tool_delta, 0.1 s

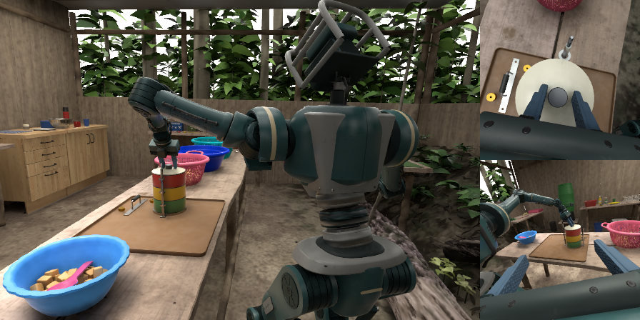R 342 112 1196, -96 7 -26, -26 -8 96, 110. L -294 256 1118, 5 87 49, 100 0 -9, 41. Base. Camera 459, 0 20 98, 100 -2 0

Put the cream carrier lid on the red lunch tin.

R500500500 L501499481500500500501 B500500500
